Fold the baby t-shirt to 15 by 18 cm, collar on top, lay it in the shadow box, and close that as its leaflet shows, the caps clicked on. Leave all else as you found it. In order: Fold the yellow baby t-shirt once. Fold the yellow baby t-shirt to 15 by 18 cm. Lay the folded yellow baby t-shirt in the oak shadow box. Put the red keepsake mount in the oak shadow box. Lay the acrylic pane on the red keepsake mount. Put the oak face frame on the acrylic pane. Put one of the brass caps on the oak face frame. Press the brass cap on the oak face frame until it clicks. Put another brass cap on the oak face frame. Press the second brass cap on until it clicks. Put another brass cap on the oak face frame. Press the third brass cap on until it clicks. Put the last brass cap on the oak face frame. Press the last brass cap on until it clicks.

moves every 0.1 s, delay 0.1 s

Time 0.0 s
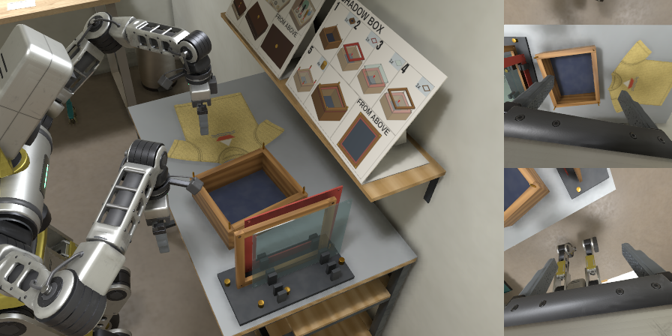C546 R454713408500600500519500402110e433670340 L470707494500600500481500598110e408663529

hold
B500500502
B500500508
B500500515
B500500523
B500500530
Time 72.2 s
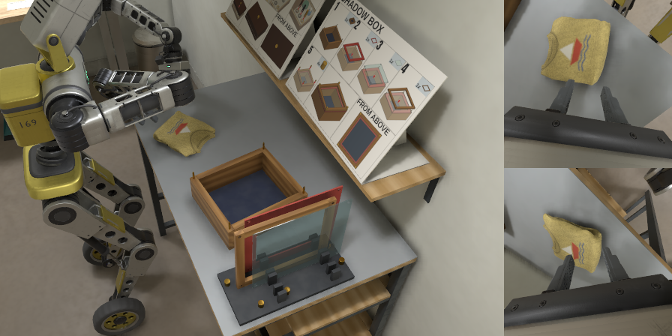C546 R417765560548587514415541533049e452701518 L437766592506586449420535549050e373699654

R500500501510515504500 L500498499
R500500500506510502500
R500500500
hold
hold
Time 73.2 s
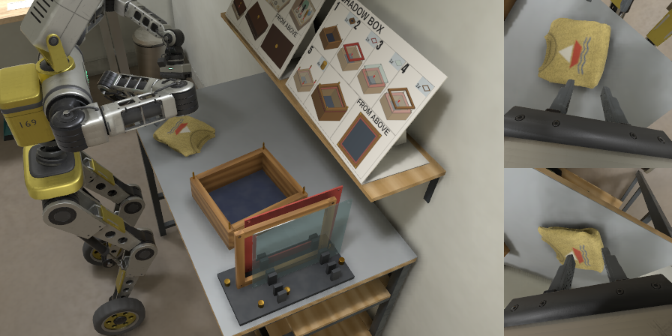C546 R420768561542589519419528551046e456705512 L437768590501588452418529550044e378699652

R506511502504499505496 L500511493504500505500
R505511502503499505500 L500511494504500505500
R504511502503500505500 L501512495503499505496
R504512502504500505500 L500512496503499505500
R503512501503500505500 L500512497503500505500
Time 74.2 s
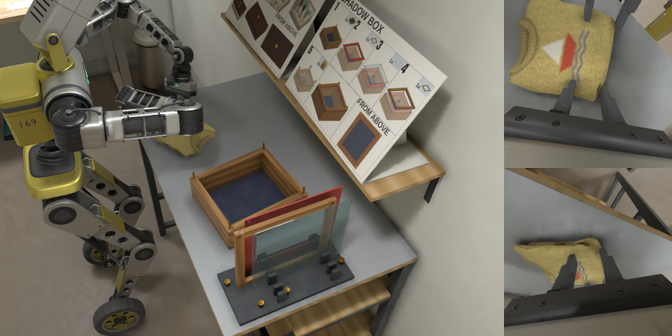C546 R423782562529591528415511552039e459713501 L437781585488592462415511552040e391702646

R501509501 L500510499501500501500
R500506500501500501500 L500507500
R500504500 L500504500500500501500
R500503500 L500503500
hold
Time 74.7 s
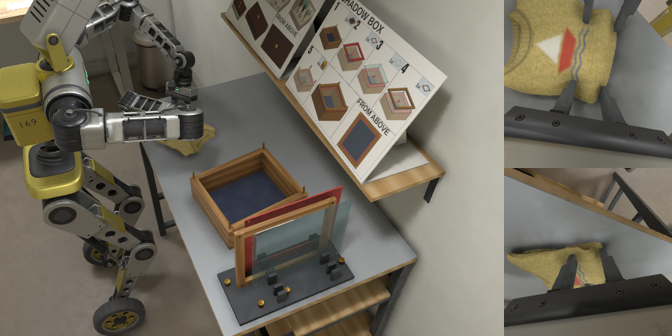C546 R424785563528591529415509552039e459715499 L437785585487592462415509552040e392704645

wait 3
R499501501500500500495 L499500500500500500494
R498501501500500500490 L498501501500500500490
R497501501 L497501502
R497501501500500500495 L497501502500500500494
R497501502 L498501502
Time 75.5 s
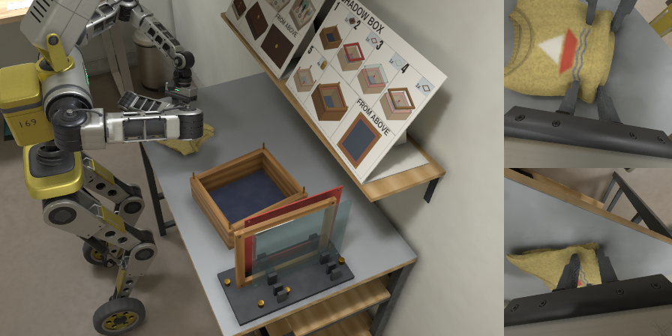C546 R423785563528591530415509552025e459716500 L436785586487592462415509552024e391704646

R497501502499500501494 L498501502501500500495
R497501502 L497501501
R497502501500500500494 L497501501500500500494
R497502501 L497501502
R497502501500500501494 L498501502500500500494
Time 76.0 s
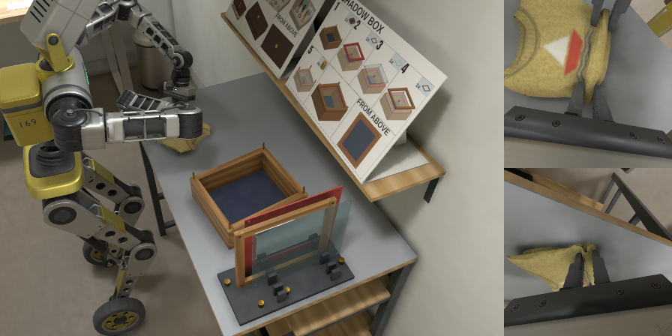C546 R422785564528591529415509552015e458716502 L435785586487592462415509552015e390704646

R497502502 L498501502
R497502502 L498501502
hold
L499502501
R499502500500500500494 L499502500500500501494
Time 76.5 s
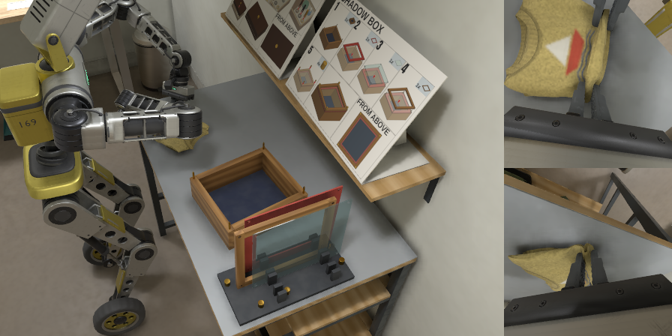C546 R421785565528591529415509552011e458716503 L434785587487592462415509552012e389704647

R499502500500500500494 L499501500500500501494
L500502501500500500495
L500502501500500500495
L500501501501500500495
hold
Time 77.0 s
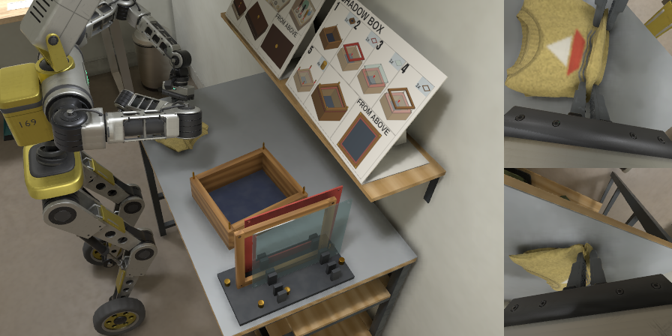C546 R420785565528591530415509552008e458717503 L434785587487592462415509552009e389704647

L500502500
hold
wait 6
R501499499 L501498500
R502495498 L502494499500500501500
R504489497500500501500 L505489497
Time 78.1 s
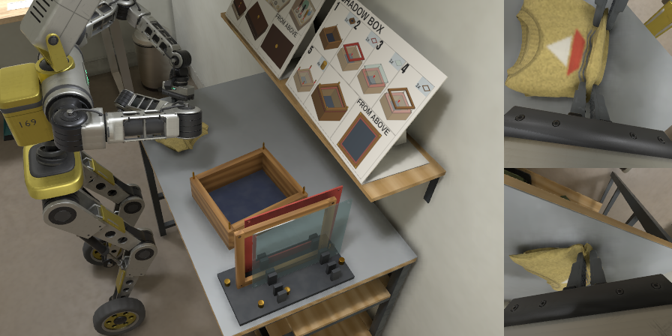C546 R421784565528591530415509552008e458716502 L434784587487592463415509552008e389703647

R507485496500500502500 L507485496501501501500
R508484495 L508484495e509489494
R508484495501500501500 L509484495500500501500
R508485495 L509485495
R509486495501500501500 L510486494501500501500
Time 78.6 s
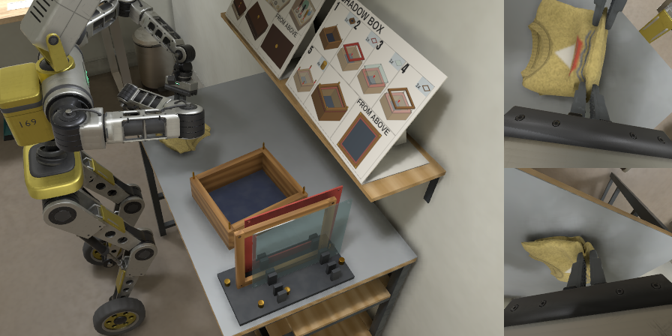C546 R424776562526592531415506552008e461710495 L438776585485592463415506552008e393699644

R510486494e505486485 L511486494
R511486493500500501500 L511487493
R511487494500500501500 L511487494500500501500
R511487494 L511486494
R511487493501500501500 L511487494501500501500
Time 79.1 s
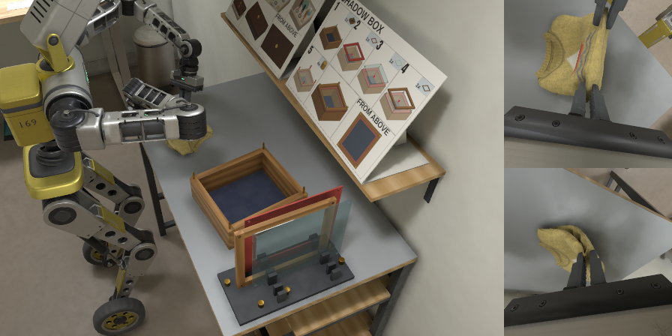C546 R430768559524592531415505552008e463704487 L444768581483592464415504552008e398696640

R511487493 L510487493
R511487494500500501500 L511486494
R510486495500500501500 L510486495500500501500
R509486494 L509486495500499501500
R509485494501499501500 L508485495501499501500
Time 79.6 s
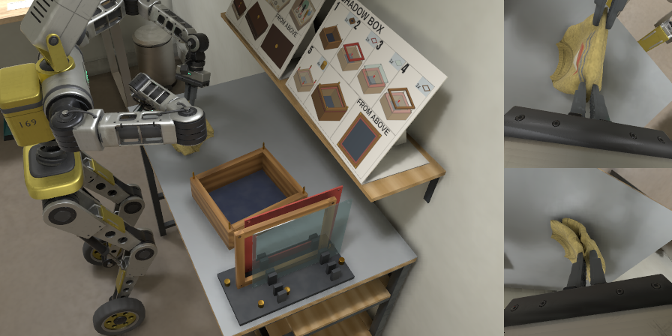C546 R436761555523592532415503552008e463699477 L450761578481592465415502552008e402693636

R509485495 L508484495501499501500e505490493
R508484494500498500500 L508484495500498500500e505489493
R508484494500497500500 L508484496500497500500
R507484494 L507483496
R508483494500498501500 L507482495500498500500
